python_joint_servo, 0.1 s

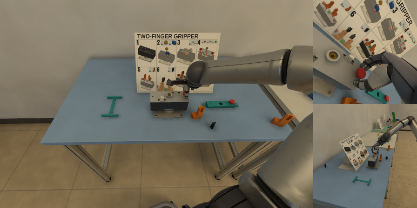R joints 163 45 5 116 -97 -46 83, 490 -302 113, -1 0 -100, 86 -51 -1, 31, tips 12 17 104, 20 61 105, 5 62 105, -9 33 55. Torso joints 719. Base. Head -20 49. Camera 123 -29 539, 62 -23 -75, -34 -94 0
arm.servo_j([2.842, 0.784, 0.094, 2.028, -1.700, -0.806, 1.450])
arm.gripper.move(0.031)
arm.move_thumb(0.012, 0.017, 0.104)
arm.move_index(0.020, 0.061, 0.105)
arm.move_middle(0.005, 0.062, 0.105)
arm.move_ring(-0.009, 0.033, 0.055)
torso.move(0.719)
base.move(0.000, 0.000, 0.000)
head.move(-0.350, 0.850)

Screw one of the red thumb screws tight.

arm.servo_j([2.946, 1.033, 0.050, 1.974, -1.498, -0.647, 0.597])
arm.gripper.move(0.032)
arm.move_middle(0.005, 0.061, 0.105)
